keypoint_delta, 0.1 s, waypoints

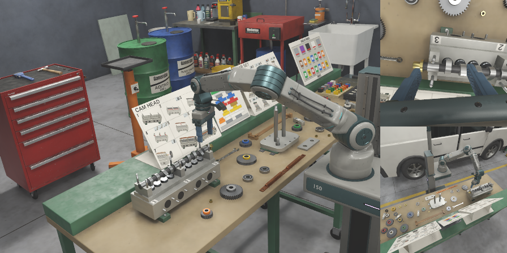R 2 681 1471, -1 100 0, -53 -1 -85, 73. Base. Camera 906, -4 40 92, 100 9 0

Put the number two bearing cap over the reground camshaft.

R595486567499499511507500491 B500500500
